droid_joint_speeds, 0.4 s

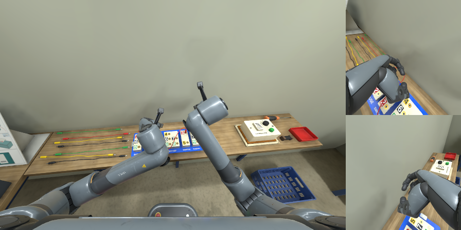R joints 13 13 -30 128 -20 -100 111, 545 -135 232, 58 40 -71, 42 -89 -16, 7, tips 17 30 107, 25 63 109, 6 44 75, -13 40 66. L joints 16 32 -54 131 -17 -102 143, 490 85 163, 60 -40 -70, -40 -90 17, 9, tips 17 -28 107, 26 -64 109, 6 -44 75, -13 -40 67. Torso joints 722. Base. Head 0 48. Camera 129 0 625, 67 0 -74, 0 -100 0

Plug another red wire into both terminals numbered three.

[0.00, 0.00, 0.00, 0.00, 0.00, 0.00, 0.00, 0.93, 0.000, 0.000, 0.000, 0.000, 0.000, 0.000, 0.000, 0.000, 0.000, 0.000, 0.000, 0.000, -0.15, 0.30, 0.30, 0.24, 0.21, 0.14, -0.13, 0.90, 0.000, 0.000, 0.000, 0.000, 0.000, 0.000, 0.000, 0.000, 0.000, 0.000, 0.000, 0.000, 0.000, 0.000, 0.000, 0.000, 0.00, 0.00]
